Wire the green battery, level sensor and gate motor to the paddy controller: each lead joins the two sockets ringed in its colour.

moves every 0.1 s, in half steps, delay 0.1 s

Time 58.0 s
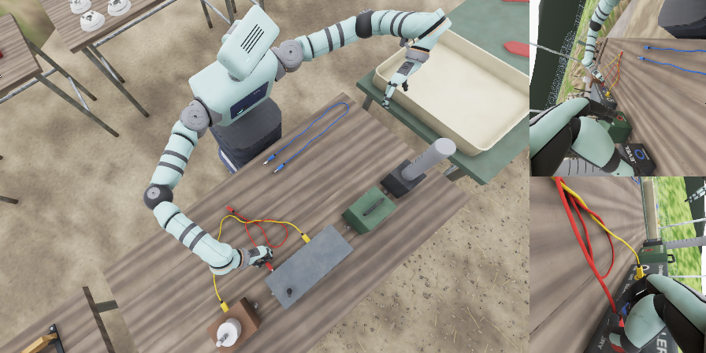C568 R479724257531585457581500559000t515530591i516545592m506537556e394677308 L595672386521594473579500561080t513510603i518411604m503410605e581666468

Rt500504498i500495498
Ri500495497m500500499
R500498500t501505497i501494497
Rt501506497i502493496m500501498
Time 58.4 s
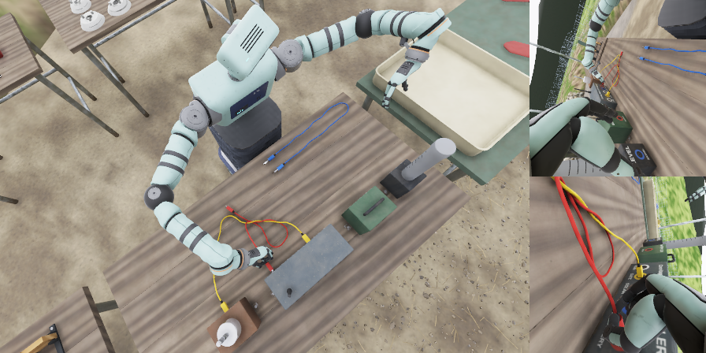C568 R480724256531585457581500559000t515530591i516545592m506537556e395677308 L595672386521594473579500561080t513510603i518411604m503410605e581666467

R502498497t501507497
R505498493m500501498
R507498490
R508498489
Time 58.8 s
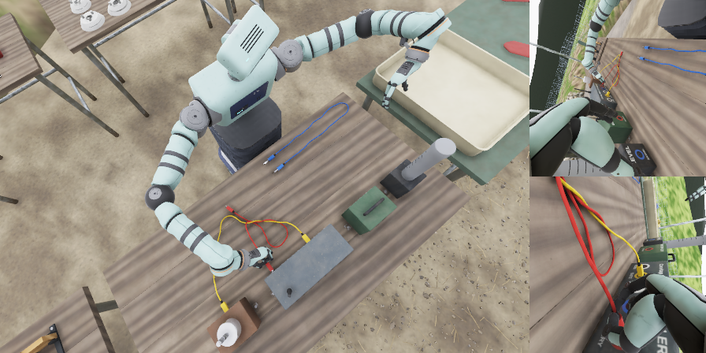C568 R480724256531585457581500559000t516530590i518544592m506538554e396677308 L595672386521594473579500561080t513510603i518411604m503410605e581666467

R508498489
R509498487
R511498484e523520494
R513498485
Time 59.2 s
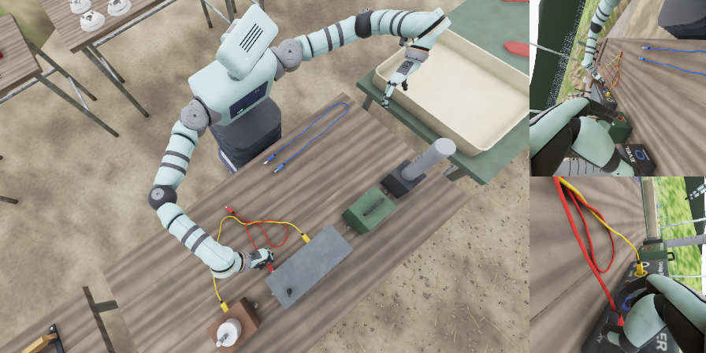C568 R481724254531585457581500559000t517530590i519544591m506538553e398678307 L595672386521594473579500561080t513510603i518411604m503410605e581666467

hold
hold
R505498493
R501498498
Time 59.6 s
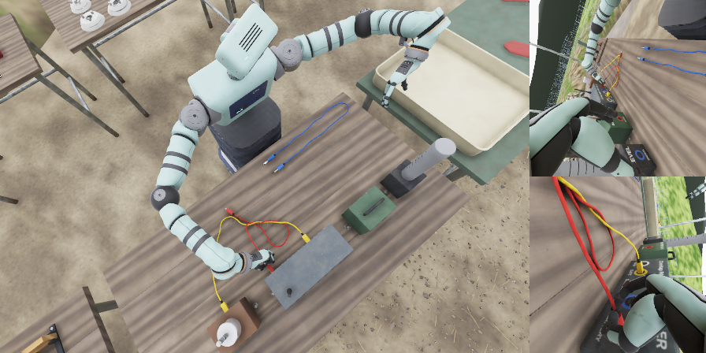C568 R481724254531585457581500559000t518531590i519545591m506538553e399680307 L595671386521594473579500561080t513510603i518411604m503410605e581666467

R499498502
R498498503
R498498506
hold
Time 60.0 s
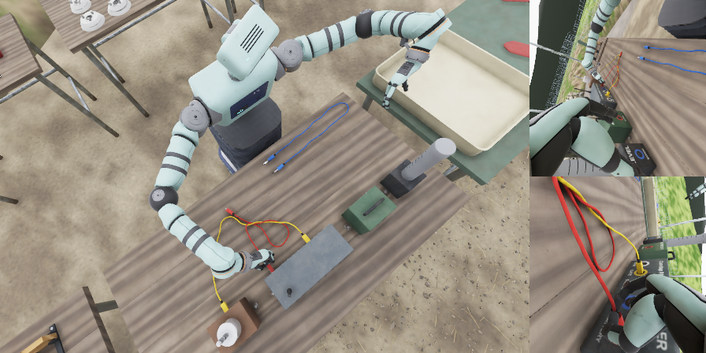C568 R481724254531585457581500559000t517531590i519545591m506538553e398680307 L595672386521594473579500561080t513510603i518411604m503410605e581666467

R498496503
hold
Rt499506498i498494497
Rt499504499i498496498
Rt500503499m500499501 L494496501
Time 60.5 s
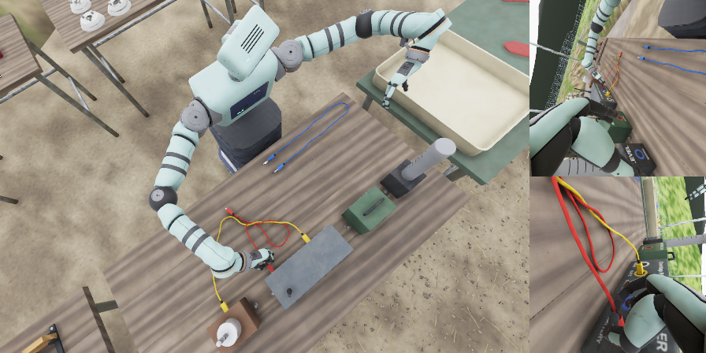C568 R481724254531585457581500559000t516530590i518545592m506538553e397679307 L595672386521594473579500561080t513510603i518411604m503410605e581666468

Rt500500499i500500499m500499503 L487498494
Rt500495500i499507499m500499506 L478498482
Rt500492500i499512499 L465498473
Rt499491501i498512499 L459500469
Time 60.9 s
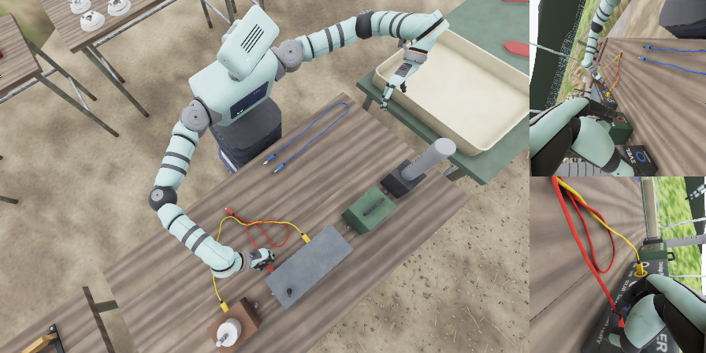C568 R481724255531585457581500559000t515529590i516547592m506537556e397679307 L593672384521594473579500561080t513510603i518411604m503410605e582666466

R499498502t499494500m500500502 L467500474
R498494503i500503500m500500504 L475498483
R493480510 L486496492
R487462518500502500500
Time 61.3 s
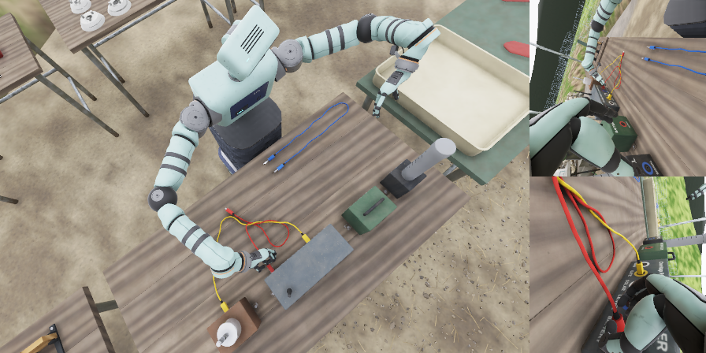C568 R481724254531585457581500559014t514521591i514558591m506537560e397679307 L586672378521594473579500561080t513510603i518411604m503410605e582667463

R482450526500512500500
R474446530500524500500 L499498504
R465454532500540500500
R461464534498554499500
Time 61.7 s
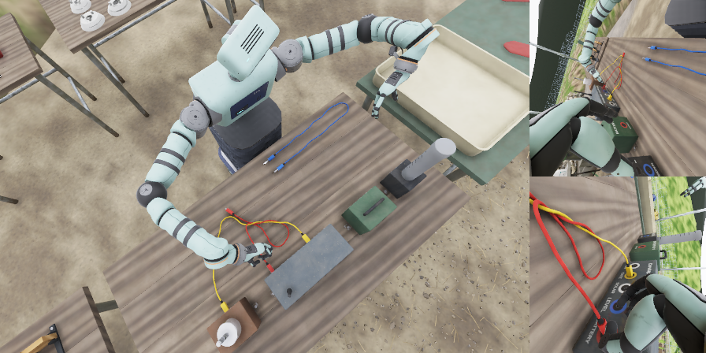C568 R477715259527585454586500551014t514521591i515558591m506537562e389672310 L585672377521594473579500561080t513510603i518411604m503410605e582667462

R463472532498560499500
R465478529501562498500i499501500
R466482528501562498500
R464482526500564500500t500499500
